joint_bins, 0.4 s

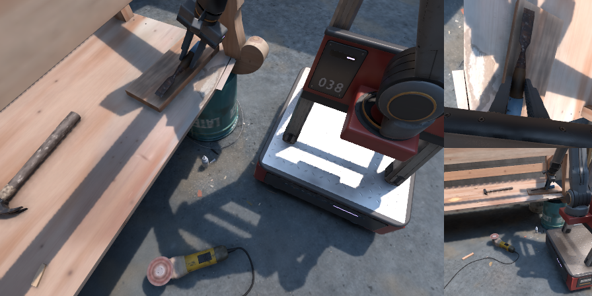R joints 93 17 122 20 19 -109, 187 -579 466, 9 -40 -91, -4 -91 40, 28. Torso joints 132. Camera 687 -200 991, -43 -23 -87, -45 89 -1

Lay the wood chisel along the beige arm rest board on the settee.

129 139 121 137 124 118 0 128
